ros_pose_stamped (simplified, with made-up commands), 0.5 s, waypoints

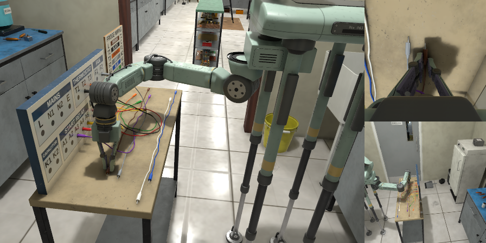R 659 269 801, -2 13 -99, 99 15 0, 10. Base. Camera 364 1019 1410, 6 -87 -49, -99 -10 4
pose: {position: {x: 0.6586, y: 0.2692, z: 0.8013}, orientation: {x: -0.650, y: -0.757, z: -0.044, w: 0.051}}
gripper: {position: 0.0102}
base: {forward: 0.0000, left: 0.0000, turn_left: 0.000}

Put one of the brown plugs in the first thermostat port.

pose: {position: {x: 0.6677, y: 0.2332, z: 0.9008}, orientation: {x: -0.829, y: -0.555, z: -0.057, w: 0.038}}
gripper: {position: 0.0003}
base: {forward: 0.0002, left: 0.0000, turn_left: 0.000}
